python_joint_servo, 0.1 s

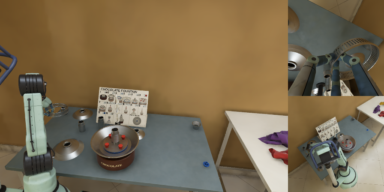R joints -34 3 106 -20 52 52, 419 215 166, 21 -3 -98, 97 -14 21, 0, tips 0 -11 145, 5 3 145, -4 3 146. Torso joints 58. Base. Camera -596 -556 913, 88 7 -47, 10 -99 4
arm.servo_j([-0.598, 0.048, 1.845, -0.349, 0.914, 0.916])
arm.gripper.move(0.000)
arm.move_thumb(0.000, -0.011, 0.145)
arm.move_index(0.005, 0.003, 0.145)
arm.move_middle(-0.004, 0.003, 0.146)
torso.move(0.058)
base.move(0.000, 0.000, 0.000)

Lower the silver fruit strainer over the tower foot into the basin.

arm.servo_j([-0.566, -0.013, 1.772, -0.310, 1.033, 0.829])
arm.gripper.move(0.029)
arm.move_thumb(0.000, 0.012, 0.131)
arm.move_index(-0.024, -0.014, 0.119)
arm.move_middle(0.025, -0.015, 0.118)
